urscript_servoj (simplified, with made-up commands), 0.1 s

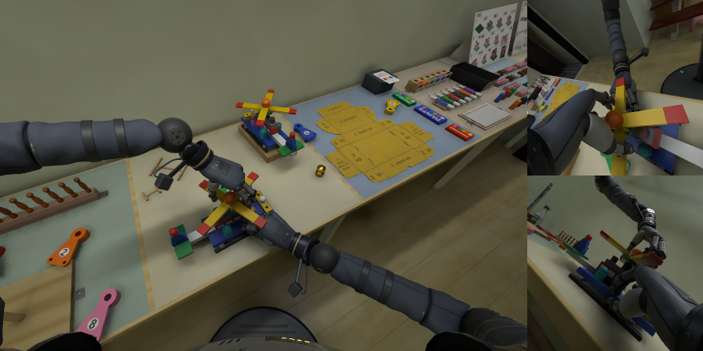R joints 11 36 -61 106 22 7 5, 392 41 29, 39 66 -65, 32 56 76, 9, tips 16 41 123, 24 64 126, 7 66 125, -10 41 62, -21 40 56. L joints 90 45 -107 107 116 -48 -54, 431 85 132, 0 0 -100, 20 98 0, 81, tips 19 1 125, 23 -96 125, 7 -95 126, -10 -41 62, -22 -40 56. Torso joints 678. Base. Head 0 52. Camera 121 -2 623, 63 0 -78, 0 -100 0
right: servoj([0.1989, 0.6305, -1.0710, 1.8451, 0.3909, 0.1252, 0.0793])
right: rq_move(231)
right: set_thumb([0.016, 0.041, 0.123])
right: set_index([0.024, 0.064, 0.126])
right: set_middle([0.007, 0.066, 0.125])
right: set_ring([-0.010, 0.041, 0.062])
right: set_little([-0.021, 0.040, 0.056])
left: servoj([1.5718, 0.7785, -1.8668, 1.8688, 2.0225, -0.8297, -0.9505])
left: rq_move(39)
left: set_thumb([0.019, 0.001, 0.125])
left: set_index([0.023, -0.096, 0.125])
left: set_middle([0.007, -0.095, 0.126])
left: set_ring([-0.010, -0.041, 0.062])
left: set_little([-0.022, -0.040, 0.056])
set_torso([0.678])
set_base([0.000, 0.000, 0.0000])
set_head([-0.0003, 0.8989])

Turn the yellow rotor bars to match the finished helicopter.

right: servoj([0.2138, 0.6122, -1.0925, 1.8015, 0.3913, 0.0898, 0.0821])
right: rq_move(255)
right: set_thumb([0.016, 0.041, 0.122])
right: set_index([0.024, 0.058, 0.124])
right: set_middle([0.006, 0.056, 0.124])
left: servoj([1.5648, 0.7742, -1.8595, 1.8499, 2.0364, -0.8452, -0.9781])
left: rq_move(38)
left: set_thumb([0.015, 0.001, 0.125])
left: set_index([0.024, -0.095, 0.126])
left: set_ring([-0.010, -0.041, 0.064])
left: set_little([-0.021, -0.040, 0.057])
set_torso([0.676])
set_base([0.000, 0.000, 0.0001])
set_head([-0.0018, 0.8959])
